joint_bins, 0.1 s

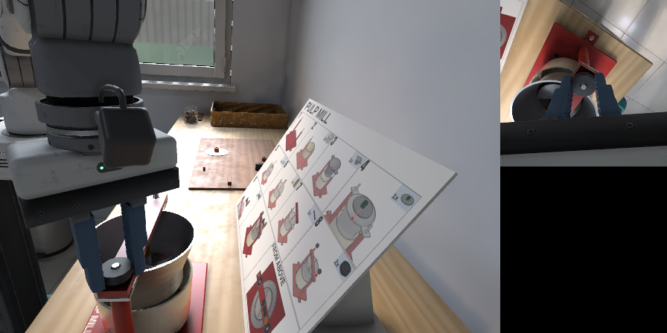R joints 54 46 77 0 56 -3, 438 -524 1015, 0 -1 -100, -78 -63 0, 25. Torso joints 591. Base. Camera 541 -743 1202, 7 93 -36, 100 -5 6

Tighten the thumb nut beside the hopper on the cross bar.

128 127 130 128 126 164 0 128 128 128 128
